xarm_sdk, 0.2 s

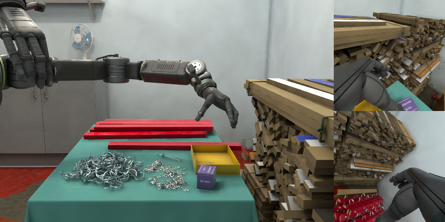R 551 42 1044, 0 0 -100, 100 0 0, 81, tips 13 -10 103, 18 89 104, 3 90 105, -11 90 102, -24 88 86. L 558 546 888, 27 -67 -70, -93 -37 0, 81, tips 13 10 103, 18 -89 104, 3 -90 105, -11 -90 102, -24 -88 86. Camera 1090 -184 1103, -69 70 -21, 71 70 0
right.set_servo_cartesian([551.2, 42.5, 1044.3, -179.9, 0.1, 90.1])
right.set_gripper_position(850)
right.move_thumb(12.5, -10.4, 103.3)
right.move_index(17.8, 89.0, 104.3)
right.move_middle(3.3, 89.6, 105.3)
right.move_ring(-10.6, 89.9, 102.2)
right.move_little(-23.7, 87.8, 85.8)
left.set_servo_cartesian([558.4, 545.8, 888.3, 179.9, -45.9, -68.0])
left.set_gripper_position(850)
left.move_thumb(12.6, 10.4, 103.3)
left.move_index(17.7, -89.1, 104.2)
left.move_middle(3.3, -89.5, 105.2)
left.move_ring(-10.6, -90.1, 102.1)
left.move_little(-23.7, -87.9, 85.7)

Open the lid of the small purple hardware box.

right.set_servo_cartesian([551.3, 42.5, 1012.1, -179.9, 0.0, 90.0])
left.set_servo_cartesian([558.0, 545.3, 856.5, 179.9, -45.9, -68.1])
